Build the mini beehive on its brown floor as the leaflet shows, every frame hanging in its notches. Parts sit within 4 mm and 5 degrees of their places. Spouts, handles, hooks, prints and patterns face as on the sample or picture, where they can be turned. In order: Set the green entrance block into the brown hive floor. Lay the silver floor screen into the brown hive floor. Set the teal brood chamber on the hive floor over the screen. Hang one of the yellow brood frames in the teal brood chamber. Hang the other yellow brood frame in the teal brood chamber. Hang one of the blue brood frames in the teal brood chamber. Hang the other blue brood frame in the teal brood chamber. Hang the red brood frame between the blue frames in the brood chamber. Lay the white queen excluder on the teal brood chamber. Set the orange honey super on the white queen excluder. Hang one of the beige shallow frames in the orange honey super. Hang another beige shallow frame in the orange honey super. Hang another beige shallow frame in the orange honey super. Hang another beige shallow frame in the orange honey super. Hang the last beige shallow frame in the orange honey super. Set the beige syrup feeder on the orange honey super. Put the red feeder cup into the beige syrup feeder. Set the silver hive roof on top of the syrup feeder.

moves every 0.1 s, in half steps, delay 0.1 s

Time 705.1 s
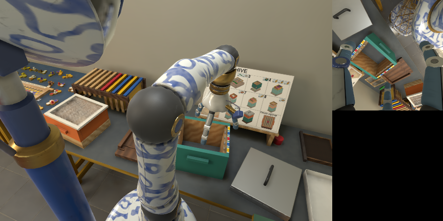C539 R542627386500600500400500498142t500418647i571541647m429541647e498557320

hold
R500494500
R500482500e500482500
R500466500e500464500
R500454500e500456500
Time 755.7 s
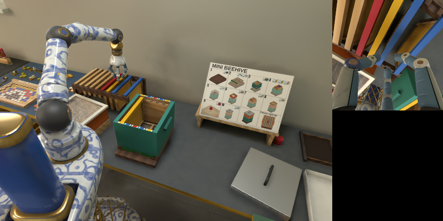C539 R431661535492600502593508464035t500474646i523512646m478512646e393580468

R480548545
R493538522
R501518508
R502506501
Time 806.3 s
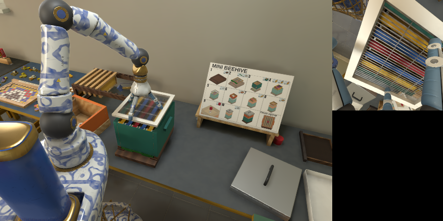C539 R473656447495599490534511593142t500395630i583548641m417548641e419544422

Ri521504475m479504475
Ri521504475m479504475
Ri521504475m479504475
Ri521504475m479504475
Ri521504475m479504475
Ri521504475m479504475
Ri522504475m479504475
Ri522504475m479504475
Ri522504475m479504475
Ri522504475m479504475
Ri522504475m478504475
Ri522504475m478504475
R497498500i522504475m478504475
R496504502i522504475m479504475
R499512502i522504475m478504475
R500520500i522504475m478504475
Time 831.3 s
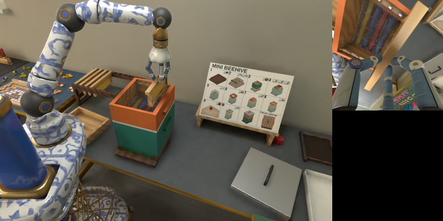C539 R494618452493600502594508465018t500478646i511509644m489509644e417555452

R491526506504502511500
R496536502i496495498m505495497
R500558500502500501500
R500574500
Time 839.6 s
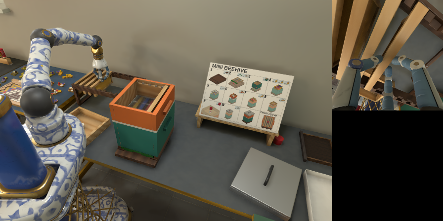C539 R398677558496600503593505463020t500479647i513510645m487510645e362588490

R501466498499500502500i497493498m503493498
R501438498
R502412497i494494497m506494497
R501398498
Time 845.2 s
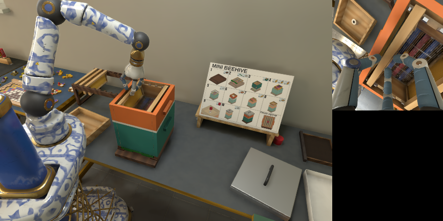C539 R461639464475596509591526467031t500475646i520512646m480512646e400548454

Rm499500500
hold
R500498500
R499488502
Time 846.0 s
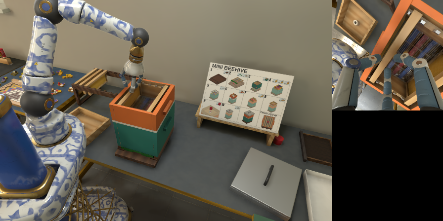C539 R460634465475596509591526467032t500475646i521512647m479512646e399547452

R451468564498502496500i501501500e453488492
R438488581498500496500
R434502586498500496500
R434512586500500497500
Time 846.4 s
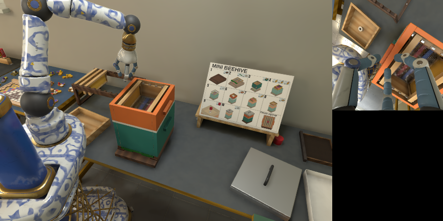C539 R452627477478597508591524466035t500474646i522513647m478513646e390544450

R434520586500500497500
R436526584499502494500
R437530583
R436536580501500496500
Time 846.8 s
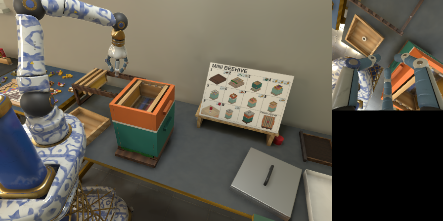C539 R438631495481598507592520465035t500474646i522513647m478513646e382545453

R439540579499500494500
R440544578e463530545
R440544578500502497500
R440544578499502494500
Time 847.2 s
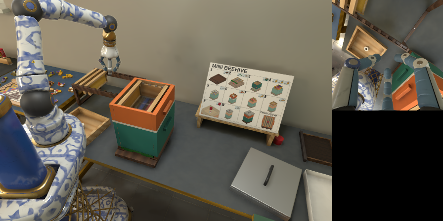C539 R425639512485599505592516465035t500474646i522513647m478513646e375550461

R440544578499500494500
R439542579501500496500
R441542581501500496500
R439540579501502496500
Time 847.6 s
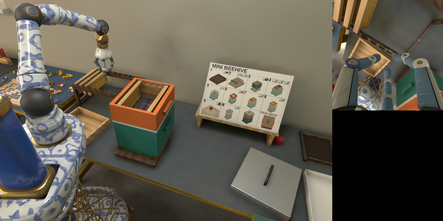C539 R413648529489599504592512464035t500474646i522513647m478513646e368559471

R439540579499500494500
R440542578499500494500
R443546577
R446552574501502496500
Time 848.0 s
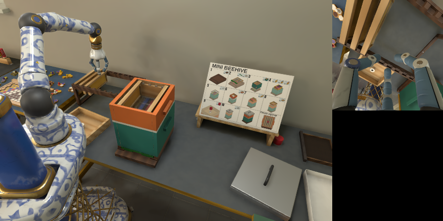C539 R399659549493600502593507463035t500474646i522513647m478513646e362573482

R452556566
R465552546501500498500
R483540525e494538518
R496522509
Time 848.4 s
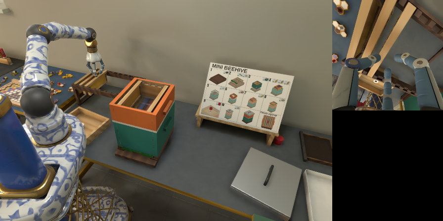C539 R390669560495600501593505463035t500474646i522513647m478513646e361583488

hold
hold
hold
hold
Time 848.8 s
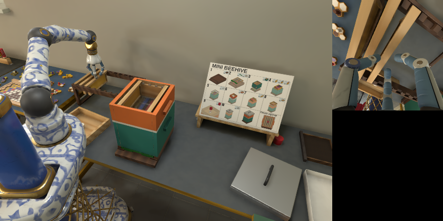C539 R389672561495600502593505463035t500474646i522513647m478513646e360586489

hold
R499506502
R499512502
R499524502
R500530500t500502500i497499500m502499500
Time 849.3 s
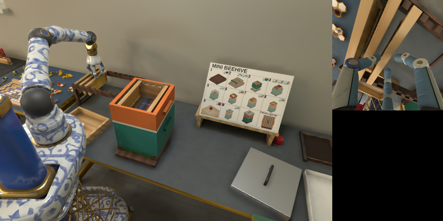C539 R389673562495600502593505463035t500474646i522513647m478513646e360587489

R500522500t500505500i495497500m504498500
R500510500
Rt500505500i495497500m504497500
Rt500499500i500499500m504497500
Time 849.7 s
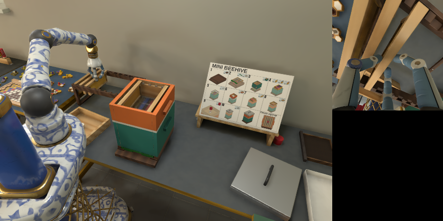C539 R389677562495600502593505463027t500478647i518511647m481511647e360589490

Rt500501499i498499499m501499499
Rt500505498i495496497m504497498
R501498498t500509497i490494495m507495496
R501486498t500510496i489493494m510494495
R501468498i491493495
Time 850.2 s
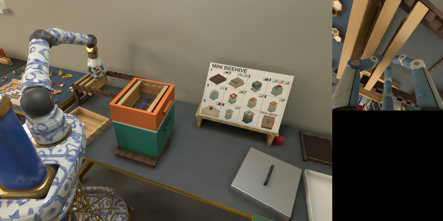C539 R389677562495600502593505463021t500479646i513510645m485510645e360588490

R501440498i492493496
R501414498
R501402498i494494497
R504400495
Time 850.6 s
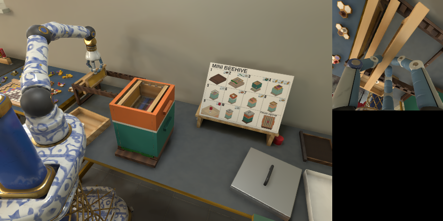C539 R389663561495600503593505463019t500479646i512510645m488510644e361583488

R521412476
R541426456e502452468
R556438440e502450464
R562448432e510446460
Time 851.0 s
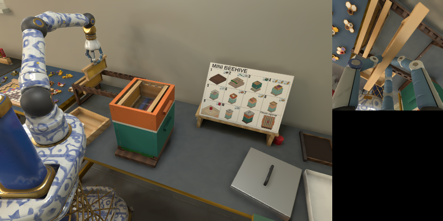C539 R395645555495600503593506463018t500479646i512510645m488510644e362573482

R569456427498498499500
R570460425
R570460425
R570460425
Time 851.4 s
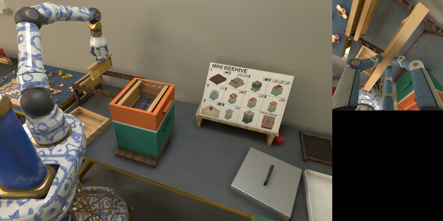C539 R409636539495600503593506464018t500479646i512510645m488510644e365561473

R573458425
R572456426i495493496m504494497
R569452427
R566448427
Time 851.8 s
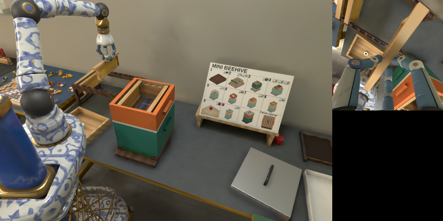C539 R425626521495600503593506464018t500479646i511510644m488510644e372551462

R566446430e524478468
R566446430e525482471
R566450430498498499500e528484473
R569456427
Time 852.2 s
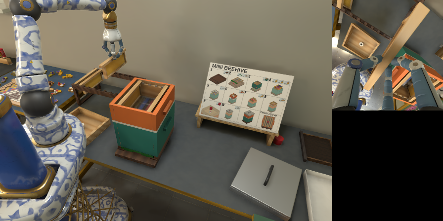C539 R439615506495600503593506464018t500479646i511510644m488509644e378546455

R571468423
R572478422i496492497
R575490422
R575498422
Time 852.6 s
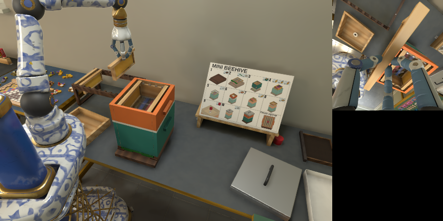C539 R452610491495600503593506465018t500478646i511509644m488509644e383544451

R575504422i495494497
R574508420
R574512420498498499500
R572516422
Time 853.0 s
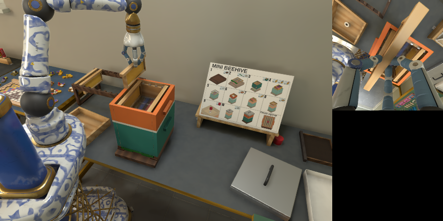C539 R468611474495600503593506465018t500478646i511509644m488509644e392545450

R574520423
R567522428
R553522445
R532518464
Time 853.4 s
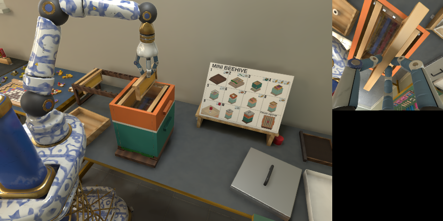C539 R484616457495600503594506466018t500478646i511509644m488509644e406549451

R515508484
R504502495
hold
hold
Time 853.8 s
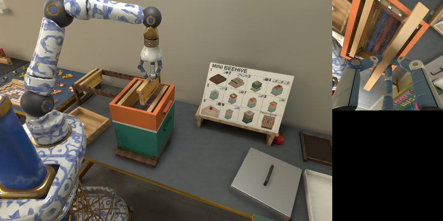C539 R486617455495600502594505465018t500478646i511509644m488509644e407549451

R503506502502498507500
R505516504504498511500
R503530502
R499540502e509512514
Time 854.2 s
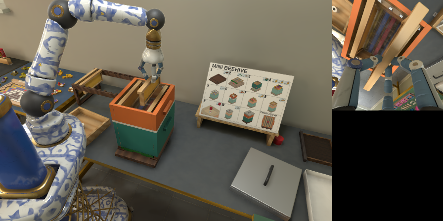C539 R486620455491599504594510466018t500478646i511509644m488509644e410551452

R497562500e507514520
R500580500
R501572498500500500500
R500550500
